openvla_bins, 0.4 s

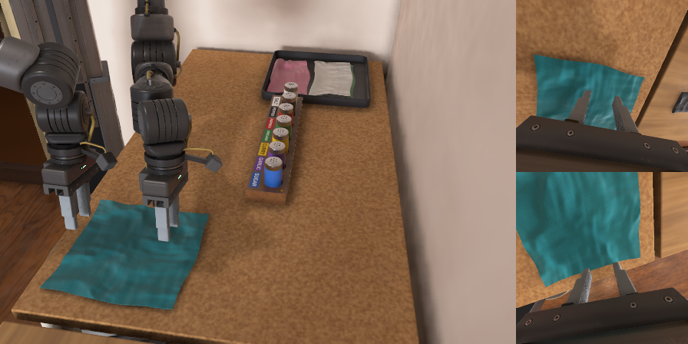R -344 84 876, -4 91 42, -17 41 -90, 40. L -166 103 854, -4 90 43, -16 41 -90, 40. Base. Camera 677, 0 -80 -61

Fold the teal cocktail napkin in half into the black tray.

125 134 131 134 132 129 92 124 135 130 134 132 129 93 128 128 128
